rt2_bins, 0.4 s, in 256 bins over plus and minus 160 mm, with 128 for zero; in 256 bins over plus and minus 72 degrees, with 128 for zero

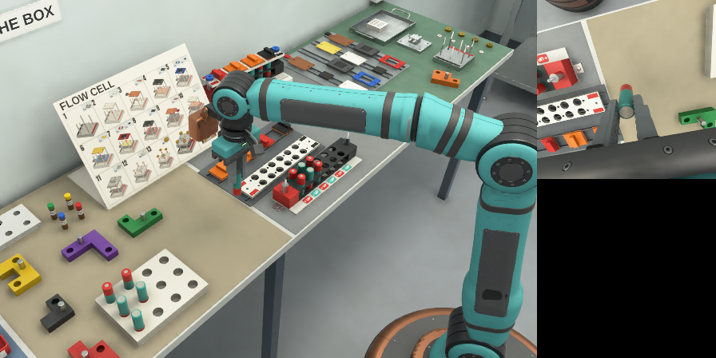R 564 415 166, 0 0 -100, -30 95 0, 20. Camera -273 859 1030, 62 -39 -68, -51 -86 3

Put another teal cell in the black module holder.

0 143 54 128 128 128 128 228
